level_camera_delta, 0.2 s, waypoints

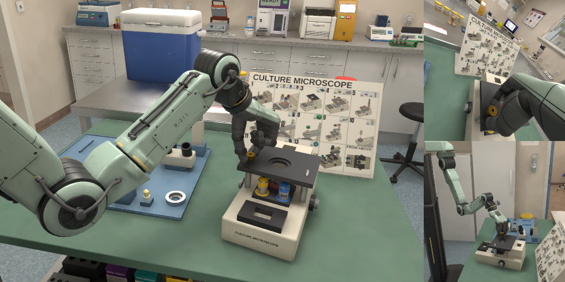R 105 391 713, 2 100 1, 81 -2 59, 15, tips 16 32 148, 25 79 150, 8 53 84, -13 49 75. Camera 561, 1 45 89, 100 -3 0

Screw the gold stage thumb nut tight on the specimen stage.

R500500500500500500488t486509500i514492500m500500500r500500500
